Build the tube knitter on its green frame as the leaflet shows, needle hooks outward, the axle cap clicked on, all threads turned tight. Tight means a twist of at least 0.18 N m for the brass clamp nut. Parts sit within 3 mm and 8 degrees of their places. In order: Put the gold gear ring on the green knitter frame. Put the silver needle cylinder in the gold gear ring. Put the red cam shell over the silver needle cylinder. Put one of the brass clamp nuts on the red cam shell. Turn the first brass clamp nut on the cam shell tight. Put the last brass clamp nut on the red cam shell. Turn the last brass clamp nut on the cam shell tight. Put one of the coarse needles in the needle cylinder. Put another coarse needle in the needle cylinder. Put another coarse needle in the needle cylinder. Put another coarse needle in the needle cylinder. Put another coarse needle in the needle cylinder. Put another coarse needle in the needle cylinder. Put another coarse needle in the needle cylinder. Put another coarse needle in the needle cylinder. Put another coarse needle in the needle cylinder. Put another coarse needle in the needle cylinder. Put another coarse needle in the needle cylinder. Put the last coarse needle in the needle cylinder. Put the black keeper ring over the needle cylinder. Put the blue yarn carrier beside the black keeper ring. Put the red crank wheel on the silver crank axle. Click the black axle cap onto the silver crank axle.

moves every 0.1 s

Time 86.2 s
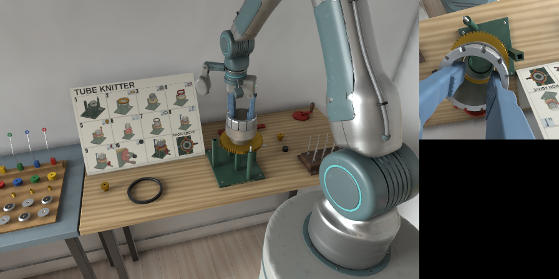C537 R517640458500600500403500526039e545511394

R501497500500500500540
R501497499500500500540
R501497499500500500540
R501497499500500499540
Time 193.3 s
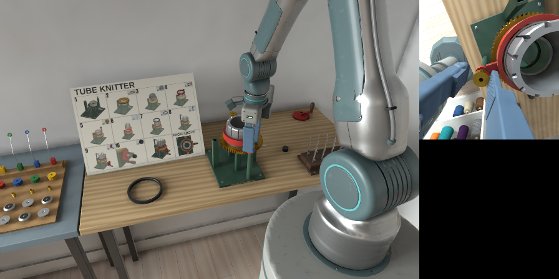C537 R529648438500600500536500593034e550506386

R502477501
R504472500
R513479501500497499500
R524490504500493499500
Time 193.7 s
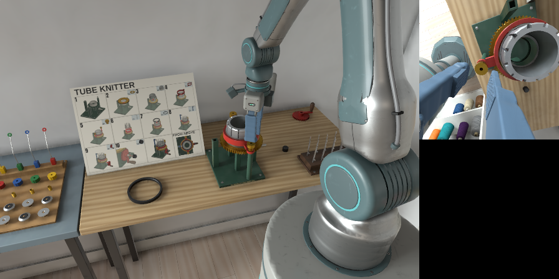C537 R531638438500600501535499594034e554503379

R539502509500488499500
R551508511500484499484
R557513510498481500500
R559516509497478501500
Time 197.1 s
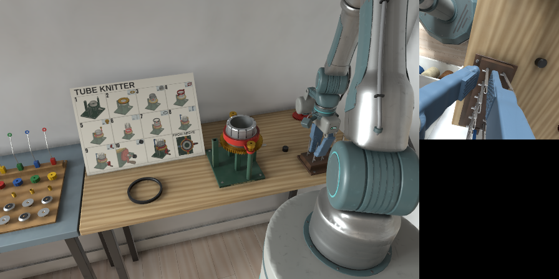C537 R584666449500600500476500597018e577517407

hold
hold
hold
hold
R500498499
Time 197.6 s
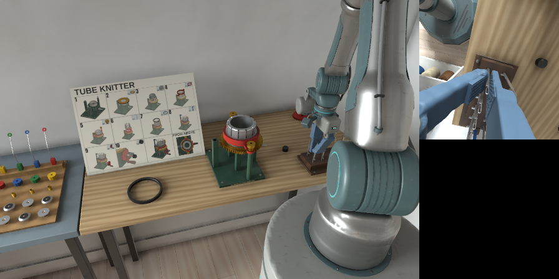C537 R584666449500600500476500597004e577517407

R500492499
R500483500
R500468500
R499454500
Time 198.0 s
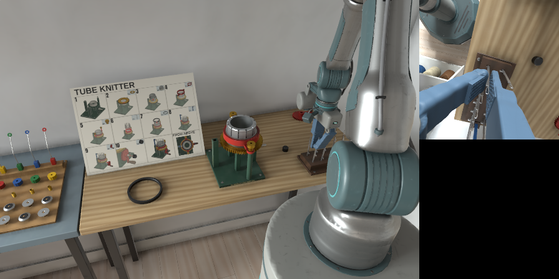C537 R584662449500600500476500597004e576513401

R495443499
R490439498
R478440499
R465444499499500499500
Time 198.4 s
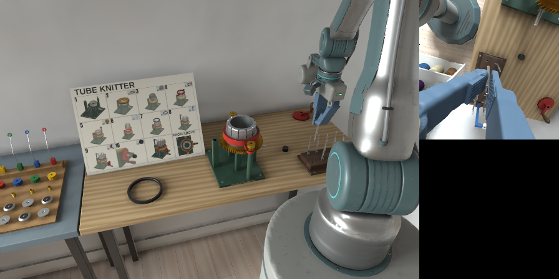C537 R580635448500600501476499597004e571503382

R451454499
R441464498
R435471499500499500500
R433474498500499500500
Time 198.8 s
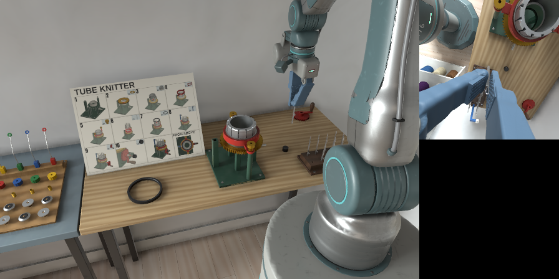C537 R557619447502600501475500597004e564499370

R433476498500500500500
R436480498500500500500
R446493498
R459507498
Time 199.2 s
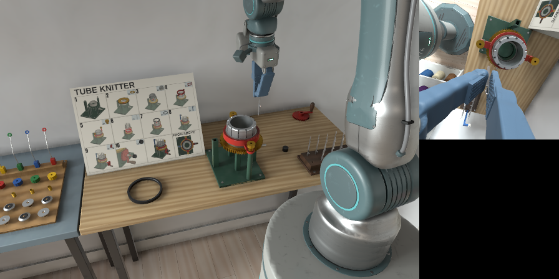C537 R531612446504600501475500597004e558499369

R477515499
R492516499
R500510498
hold
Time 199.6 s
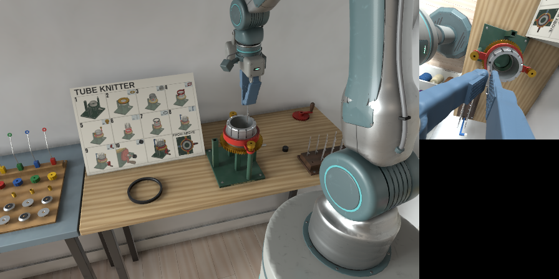C537 R525618446503600501475500597004e555501373

hold
hold
R500504500501500498500
R500509500502501497500
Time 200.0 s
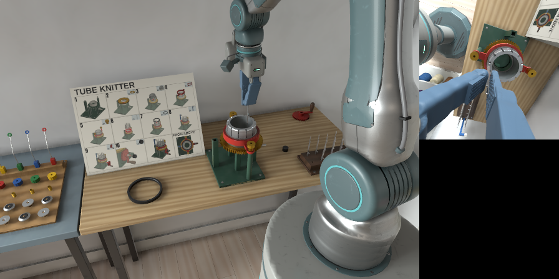C537 R525618446504600501475500597004e555501373

R500513500501501497500
R501515499
R501515499
R501514499501500500500
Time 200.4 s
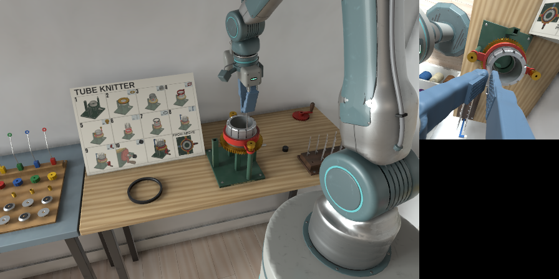C537 R525624446506600502476500597004e553502377

R501516499
R501519500
R501521500
R500522499
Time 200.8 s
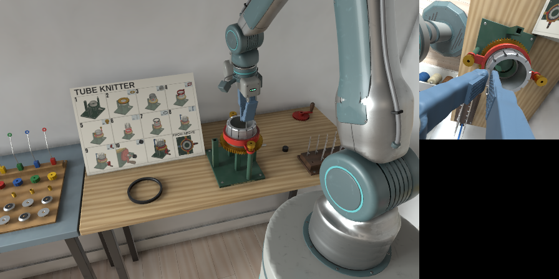C537 R525633446506600502476499597004e550504381

R500518499
R501514499
R501507499
hold
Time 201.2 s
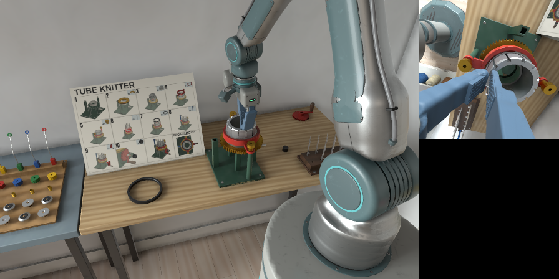C537 R525640446506600503476499597004e548506385

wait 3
R501499499
hold
hold
R502498499500500500511
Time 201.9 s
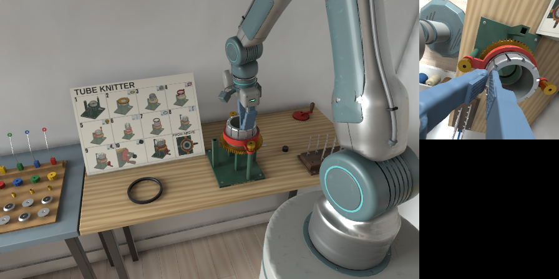C537 R525639446506600503476499597004e548506385

hold
hold
hold
hold
hold
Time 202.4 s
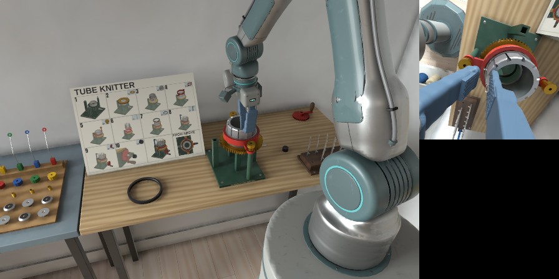C537 R525639446506600503476499597017e548506385

R500496499
R500490500
R501479501
R502467500
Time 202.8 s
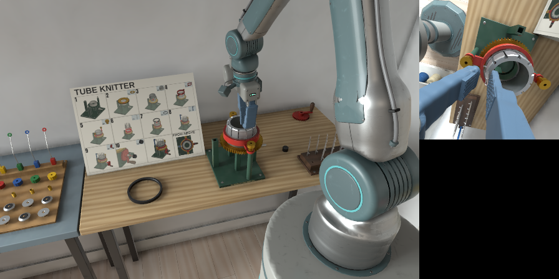C537 R525634447506600503476499597017e550505383

R510464500
R525471500500500501500
R541487501
R554504502499500501500
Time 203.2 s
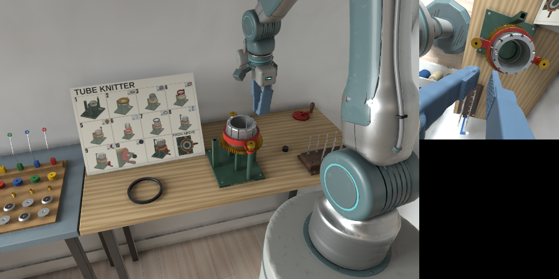C537 R537625448505600503476499597017e556501376

R560515502499500502500
R563519502
R564518502500500501500
R564519501500500501500
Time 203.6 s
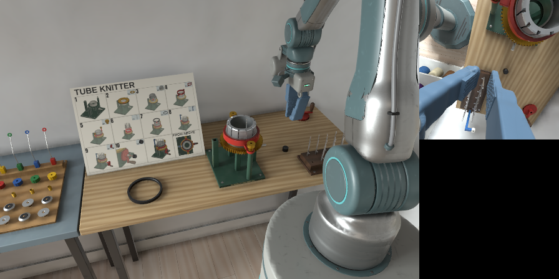C537 R563632450502600501476499597017e564502380

R564520501499500501500
R563520502499500501500
R555525502
R540533501
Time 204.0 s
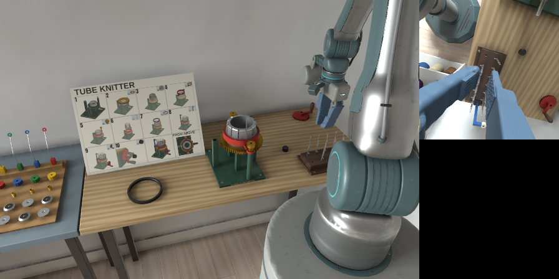C537 R588643452499600500476500597017e574506389

R523540500500500499500
R510541500
R502538499
R499532497
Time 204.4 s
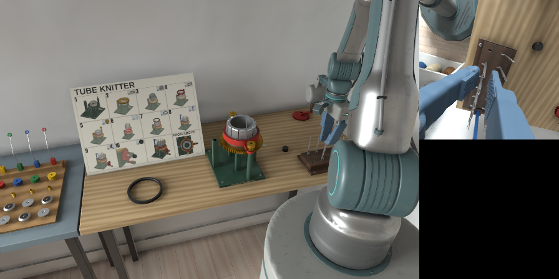C537 R592659452500600500476500597017e580514401

R499525496
R500518497
R500510498
R499504498
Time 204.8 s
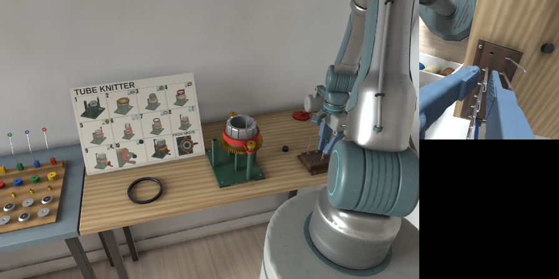C537 R592666451500600500476500597017e581518407

hold
hold
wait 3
R499499500
hold
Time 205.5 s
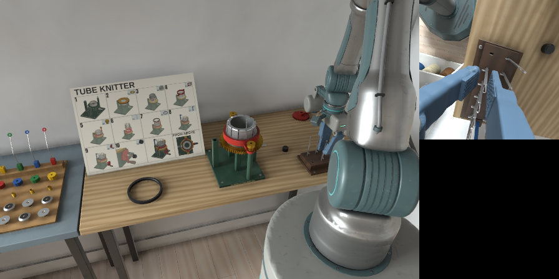C537 R592667451500600500476500597017e581518408

hold
hold
R500499498
R500498497500500500483
hold
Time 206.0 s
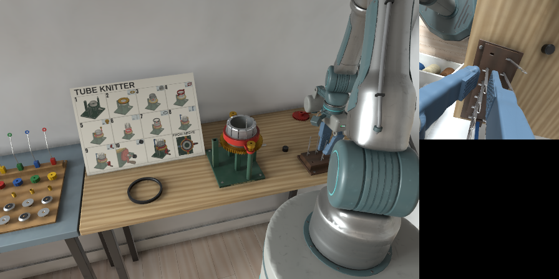C537 R592666451500600500476500597017e581518407

hold
hold
hold
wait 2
R499493500
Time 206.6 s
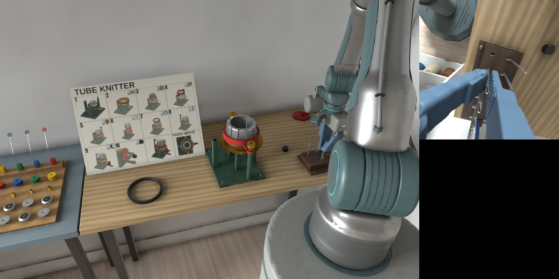C537 R592666451500600499476501597004e581518407

R499485500
R500472500
R500460499
R497448499501499500500
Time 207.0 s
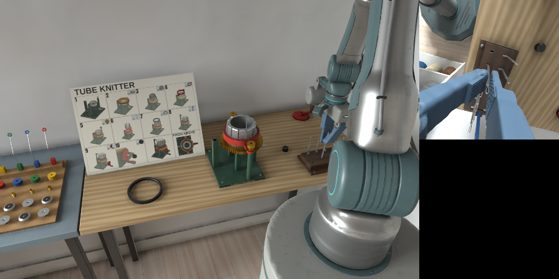C537 R592656451500600500476500597004e579512399

R493443499
R484442499500496500500
R474445500499494500500
R461453500499491500500
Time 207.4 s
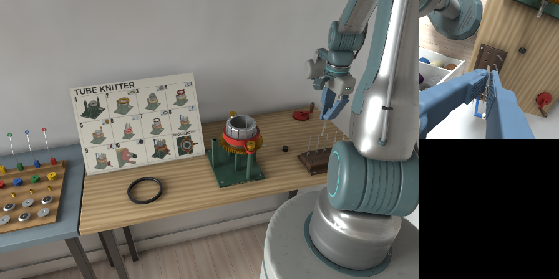C537 R586632451501600501471499596004e573503382

R451462500500488500500
R444471499500486500500
R440477499500485500500
R438480499500485500500
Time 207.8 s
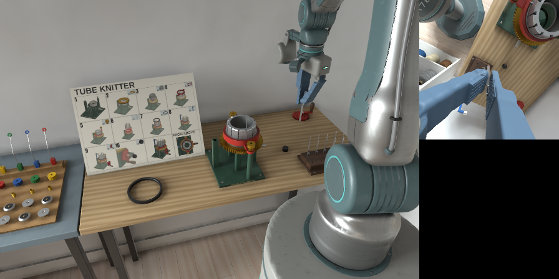C537 R564619450502600501453500588004e566500372

R438480499500485500500
R440480499500486501500
R444484499500487501500
R455497499500489501500
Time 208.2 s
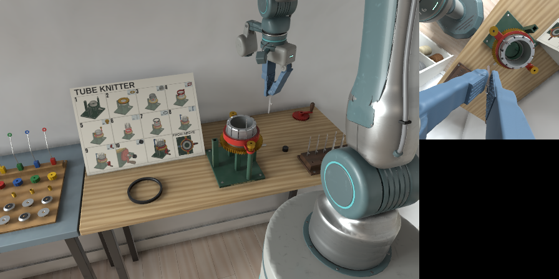C537 R542612449503600502438500578004e560499369

R467512499500492501500
R483518499500496501500
R494515499
R500508499
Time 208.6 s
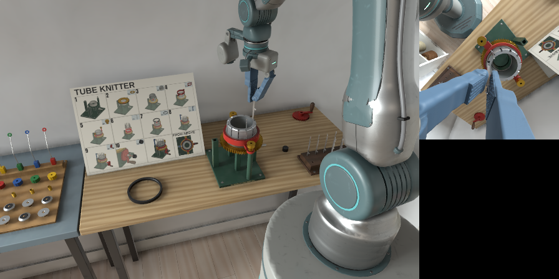C537 R530617449502600502431500572004e557501373

R501502499
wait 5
R501499499
hold
hold
R502503498502500498500
